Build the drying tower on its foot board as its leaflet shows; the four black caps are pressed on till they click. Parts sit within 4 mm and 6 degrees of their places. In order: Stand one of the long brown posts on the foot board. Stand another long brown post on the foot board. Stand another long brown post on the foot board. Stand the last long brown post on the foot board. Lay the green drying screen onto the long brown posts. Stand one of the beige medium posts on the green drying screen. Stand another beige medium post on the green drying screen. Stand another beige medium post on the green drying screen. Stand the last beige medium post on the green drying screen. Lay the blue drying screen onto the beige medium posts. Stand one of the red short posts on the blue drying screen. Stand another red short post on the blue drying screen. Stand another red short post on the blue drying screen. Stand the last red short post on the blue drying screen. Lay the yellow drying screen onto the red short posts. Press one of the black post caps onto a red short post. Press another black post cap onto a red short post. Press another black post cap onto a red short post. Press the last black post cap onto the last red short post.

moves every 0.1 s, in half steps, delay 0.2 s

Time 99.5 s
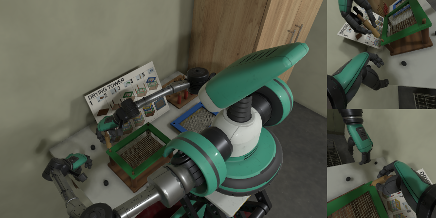C545 R447734437499600500401499515014t515533624i524561625m506563625r489542556l478542551e543688482 L423753410500600506466506406048t514484624i523422625m506422625r490460566l478461559e465683325

R501524501501500501500
R500522503
R500520500
R501520499
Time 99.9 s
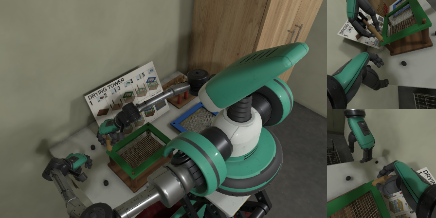C545 R447739437497600501401497514014t515533624i524561625m506563625r489542556l478542551e544690482 L423753410500600506466506406048t514484624i523422625m506422625r490460566l478461559e465683325

R501520499t501513496m500492497r500501500
hold
hold
hold
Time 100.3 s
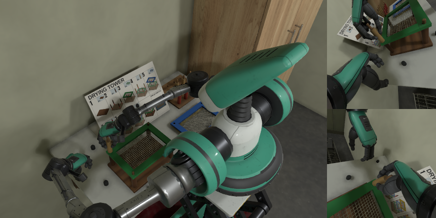C545 R447742437497600501401497514014t515533624i524561625m506563625r490542556l478542551e544692482 L423753410500600506466506406048t514484624i523422625m506422625r490460566l478461559e465683325

R500502500t500507498i500497499m500496498
R500500500t501500500i500499500m500499500
Rt500499500i500501500m500501500
Rt500499500i500502500m500502500
R500500500t500499500i500503500m500502500
R500496500t500498500i500503500m500503500
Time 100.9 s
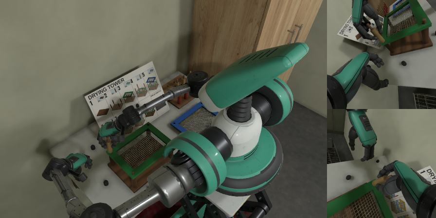C545 R447742437497600501401497514017t515531624i524562625m506564625r490543556l478542551e544692482 L423753410500600506466506406048t514484624i523422625m506422625r490460566l478461559e465683325

R501480499t500492500i500509500m500508500r500498503l500499503
R501460499t500492500m500506500r500497504
R501432501m500504500r500498507l501498506e498458509
R508416510e498430517
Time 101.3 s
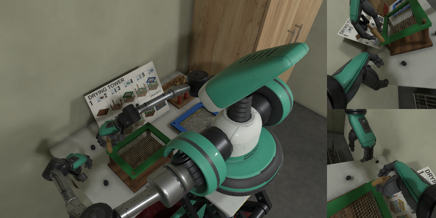C545 R447739437497600501401497514029t515526624i524569625m506570625r490542558l478541552e544692482 L423753410500600506466506406048t514484624i523422625m506422625r490460566l478461559e465683325

R526432537t500499500r500500504l500500503e520440540
R546462566l500500502e545470560
R558490588r500500502e564492569
R564508593499500499500e575502569
